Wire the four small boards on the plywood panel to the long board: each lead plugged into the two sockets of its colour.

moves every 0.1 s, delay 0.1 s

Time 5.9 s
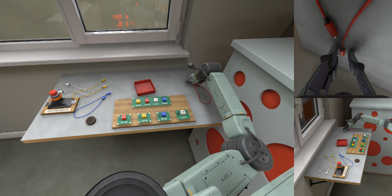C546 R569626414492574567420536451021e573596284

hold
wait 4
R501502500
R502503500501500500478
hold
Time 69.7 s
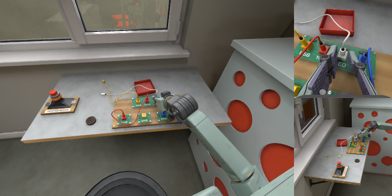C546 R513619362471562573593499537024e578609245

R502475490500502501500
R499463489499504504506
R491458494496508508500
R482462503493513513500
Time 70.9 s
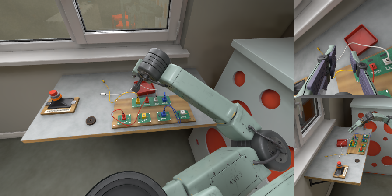C546 R489585370479566572582552476030e575584283

R465494520494520518500e473493544
R465496520494520518500e470496542
R465499520494520518500
R464501521495521518500
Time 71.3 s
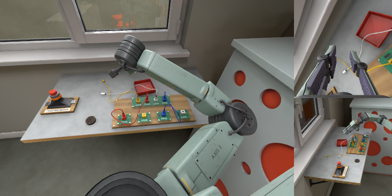C546 R474582379482568571555567450030e563579303

R464505521495521518500
R465508520495520518500
R466511519496520518500
R466513520496521518500
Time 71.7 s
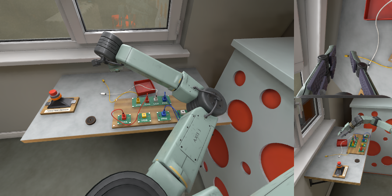C546 R459585388486570570519572433030e548579317

R466516520496521517500e461514523
R467518519496521518500
R469521518496521517500
R470524519496521517500
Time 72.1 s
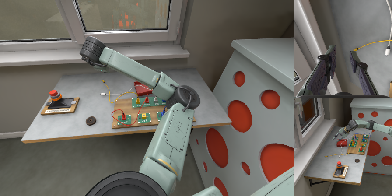C546 R445592396489571570479567429030e532584327

R471526518497521517500
R473527517498521517500
R475529515498521517500
R477531515498520517500
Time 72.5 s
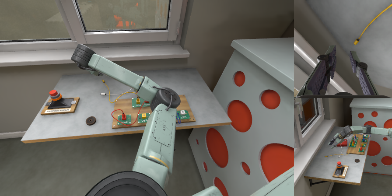C546 R433603403493573568443554438030e517592332

R482530513498518515500
R487524509499515512500
R492518506500511508500e491507500
R496512504500506504500e499497501
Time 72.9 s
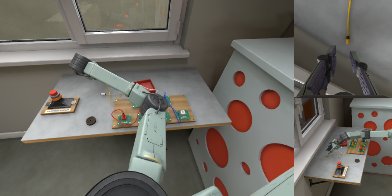C546 R425615408496573568420538454030e506600332

R499507502500502502500e502496501
hold
hold
R501501501499500500500
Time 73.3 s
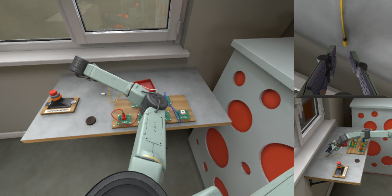C546 R425617409496573568418536456030e506599332

R502507504496498501500
R502514506494496502492
R502518507494496501500
R501518506496497501491
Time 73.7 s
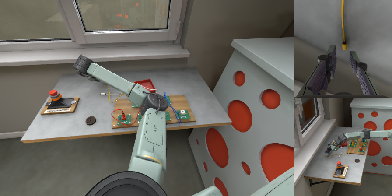C546 R425621411493577563419532451026e506600332

R500514504498498500500
R500509503
R500504501
hold
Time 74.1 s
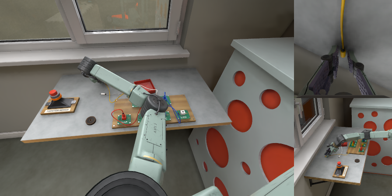C546 R425626412491579561420531449020e506601332

R500502500
R500502500500500500480
hold
hold
hold
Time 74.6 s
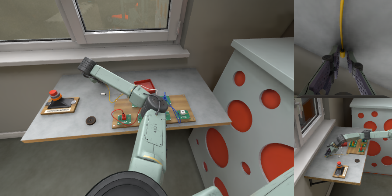C546 R425626412491579561420531449013e507602332

hold
hold
hold
R500501500
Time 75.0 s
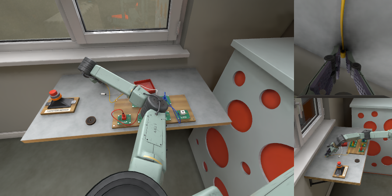C546 R426626412491579561420531449011e507602332

hold
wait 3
R502492498
R504482495500499498500
R510467489500496492500
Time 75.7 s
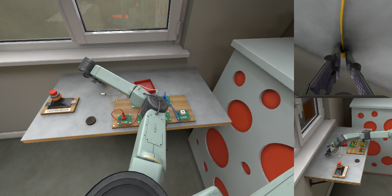C546 R426626412491579561420531449010e507601332

R516460482499492486500
R522458476499490482500
R526460472499490479500
R528463468498489478500e519454499
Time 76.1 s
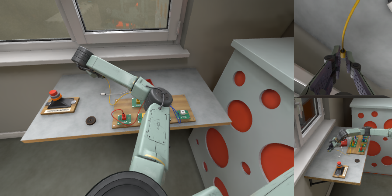C546 R432610405499580561432544441010e511591333

R530467466497489478500
R532472465496489478500e526431488
R533477463495489478500e526420481
R535480462494489478500e522425475
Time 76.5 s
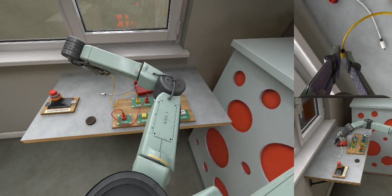C546 R444596391514579560459560431010e520569331

R535485461493489478500e518449477
R536490461492489477500
R535494461492489477500
R535498461492489477500
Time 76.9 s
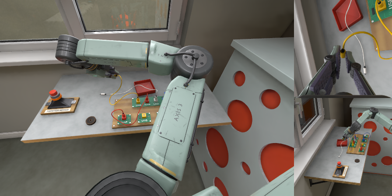C546 R459590375529576558491562422010e529546322

R534501461491489477500
R534507462490490477500
R533512462489491477500
R532517464489491477500e506494493
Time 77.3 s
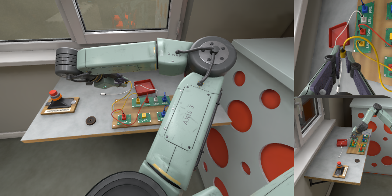C546 R473590359545571555524550417010e535539315

R531522466488490478500
R528528469487491478500
R524531472487492479500
R517530478489493482500e486500508
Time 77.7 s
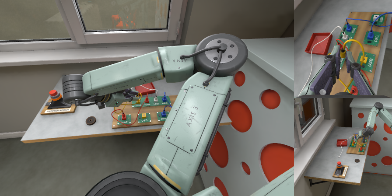C546 R486599345559562552548525416010e537537312

R512526485491495486500e485500509
R506519492494497492500e488502508
R503513497497499496500
R501507499
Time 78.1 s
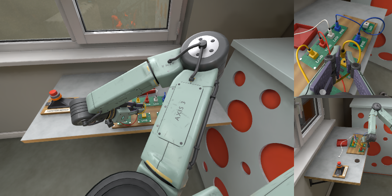C546 R492610338567555549557503418010e532537316

hold
hold
hold
R500504500499499499500
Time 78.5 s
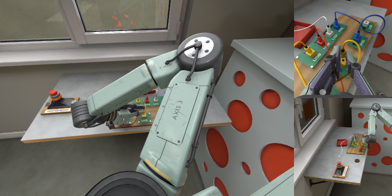C546 R492612338568555549558502418010e531538317

R500508499
R500509499499499499500
R500508500
R500507500
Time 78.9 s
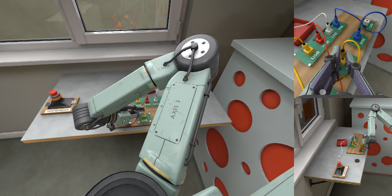C546 R492615337568555549559500419010e530539318

R500507500
R500507500
R500507500
R500508500
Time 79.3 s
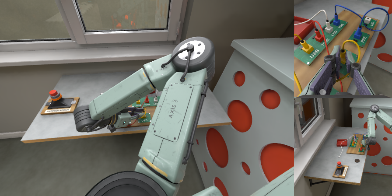C546 R492617338568554550559500419010e529541319

R500508500
R500507500
R500509500
R500510500
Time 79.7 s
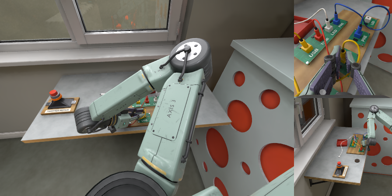C546 R492618338569553550559500419010e528542321

hold
hold
R500507500
R500504500
R500501499
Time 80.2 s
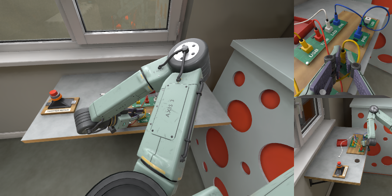C546 R492618338569552550559500419010e527542321

R500499499
hold
hold
R499500499500500500513
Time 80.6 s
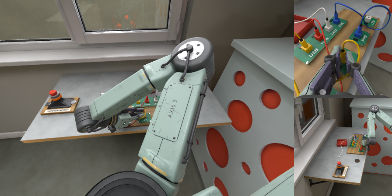C546 R492618338568554549559500419010e529541320

R499501499
hold
hold
hold
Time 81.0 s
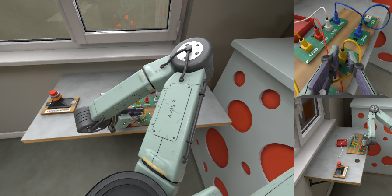C546 R492618337568554549559500419023e528542320

hold
hold
R499494500
R498487499
R497478497
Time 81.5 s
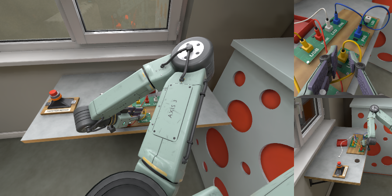C546 R491617337568555549559500419024e528541320

R496473496
R496472496e500479487
R496474497e499479487
R497480498e499485490
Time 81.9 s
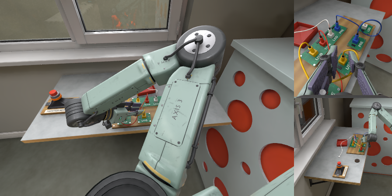C546 R490606336568555549559500419023e529534315

R498488498e499492495
R499494499
hold
hold
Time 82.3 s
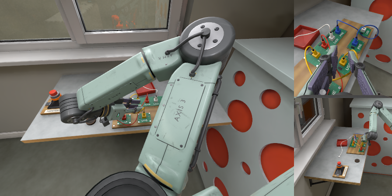C546 R489602335567555549559500419023e529530312

hold
R493494501500500500500
R486489503500500503500
R478483507501500510500
R473480513501501518506
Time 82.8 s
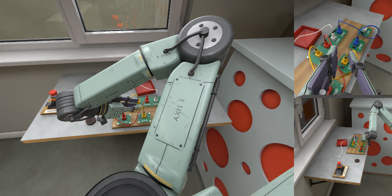C546 R486599336566556550559502419024e528529312

R471483520501501524500
R471488524500502526500
R471493526500502527500
R471497527500502527500
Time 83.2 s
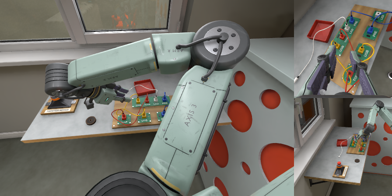C546 R474592343547574549554520418030e534532311

R471501529500502528500
R471506529499503527500
R471510529499503527500
R472513528498502527500
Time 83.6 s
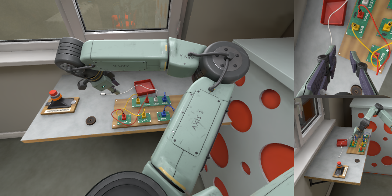C546 R462592355517587546539537416030e541543313

R474516528497503527500
R474519527497503527500
R475523526496503526500
R476526525495503526500
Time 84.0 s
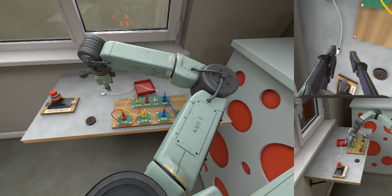C546 R450598367485589542519545413030e545559316

R478529524495503526500
R481529520495502524500
R485527515496501521500
R489524511496501517500
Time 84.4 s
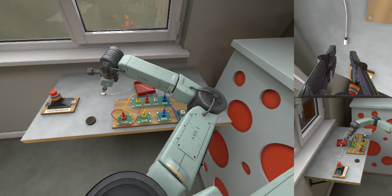C546 R441609377455582537500541409030e548581317

R493518506498501511500e499532495
R496512503499501505500
R497506500500500502500
R499502500
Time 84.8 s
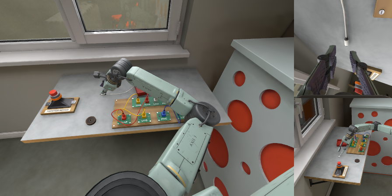C546 R438617380442574534492536407030e549594315

hold
hold
R498508501499495500500
R496516503499491500492
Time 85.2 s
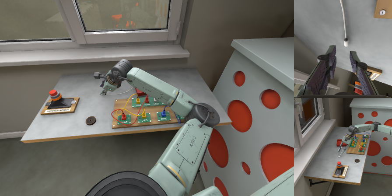C546 R438617380441574534492536407030e549595314

R496520504500492500500
R495519503500495501490
R496514501
R497509501500499500500
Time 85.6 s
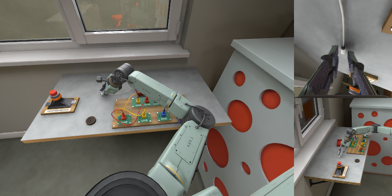C546 R436625381438573527502535406020e547599315

R499504501
hold
hold
R499503501500500500480
R499504501
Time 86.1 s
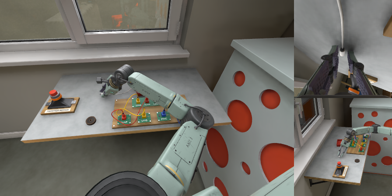C546 R435626382437573526502536407020e546601315

hold
hold
hold
hold
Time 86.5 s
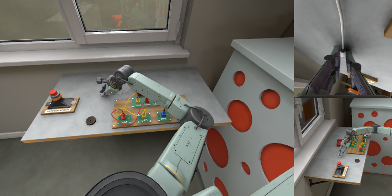C546 R435626382437573526502536407011e546601315

hold
hold
hold
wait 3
Re497506500
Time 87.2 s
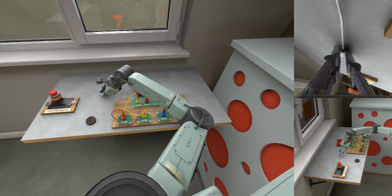C546 R435626382437573527502536407011e546601315

Re493518499
Re489527498
Re486530498
Re485528497
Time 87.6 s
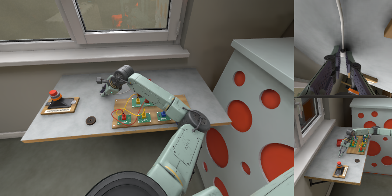C546 R435626382437573527502536407011e544607314

R501498500e487521498
R503490499e494506501
R508478497497504501500e502494502
R514468495491512504500
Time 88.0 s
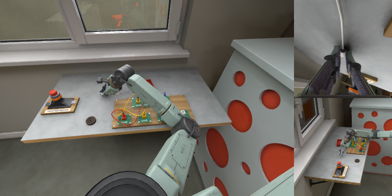C546 R436625381437573526502535407011e540615313

R519465494486518507500
R523466492484520509500
R526466491483521509500
R528468490483521509500
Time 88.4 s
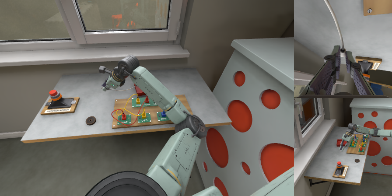C546 R443611379437573528478518404011e544611313

R529472490483521509500
R530475490483521509500
R531476490482522510500
R532477489482521510500
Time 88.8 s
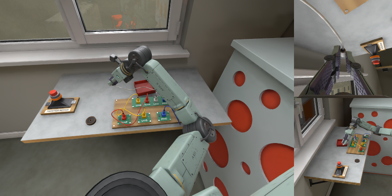C546 R456599375437571530449490415011e550608309

R533479489482521510500
R533482488482521510500
R534484488482522511500
R534486488482521511500
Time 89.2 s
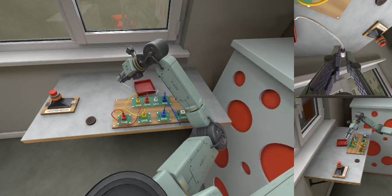C546 R470590370436570532429462441011e557606302

R534489489482520511500
R535491488481521511500
R535492488481521511500
R534494488481521511500
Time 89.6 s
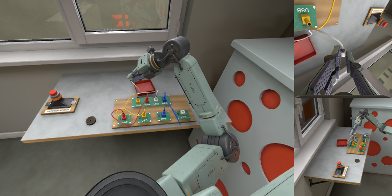C546 R484585365435568534424439478011e564607293

R535496488481521511500e510505479
R535498488482520511500
R534500488482520511500
R535501488481521512500
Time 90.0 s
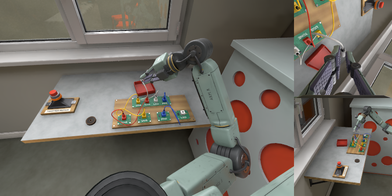C546 R499583359434567535435426518011e568609284

R534503488481521512500
R533506489481520512500
R533508489481520512500
R532510489481519512500
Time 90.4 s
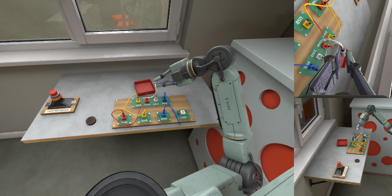C546 R514584354434565538460427555011e572611273

R532512489481519512500
R532515489481520513500
R529516489481519513500
R529518489480520513500
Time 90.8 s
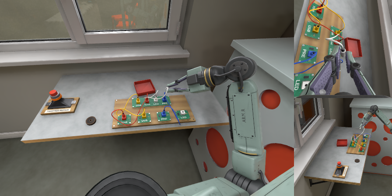C546 R527589350433563539492441581011e573615263

R528520490481519512500
R526523491481519512500e494516484
R524525492481519513500e494515483
R522526493481518513500e496511480
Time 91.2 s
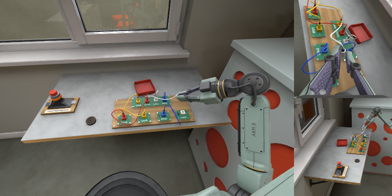C546 R539598345433561541526468591011e572621254

R518525493483517512500
R513522495486514510500
R508518497489510507500
R504513499493505504500
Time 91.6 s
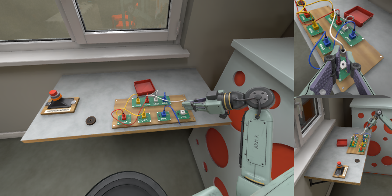C546 R547608343432559543551497586011e570625246

R502508499497502501500
hold
hold
hold
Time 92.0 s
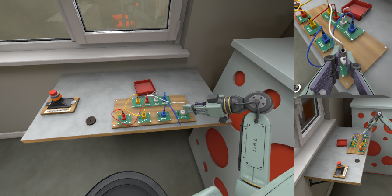C546 R548612342432560542556505583011e569627245

R501505501502499499500
R501510502504498499500
R501511502e493511502
R500508501e493510504
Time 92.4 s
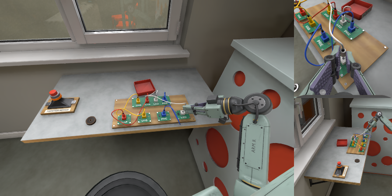C546 R548614343432559543554502584011e568628245

R500506500
R500506499
R500506499
R500507500
